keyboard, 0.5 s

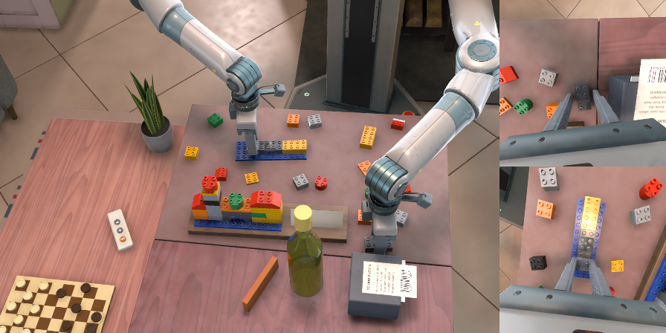R -117 1295 1049, 0 100 0, -5 0 -100, 30. L 179 1307 740, 0 100 0, -3 0 -100, 50. Base. Camera 1323, -8 80 60, 100 10 0

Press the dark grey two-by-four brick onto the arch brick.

R> f6 w1 x10 L> x50
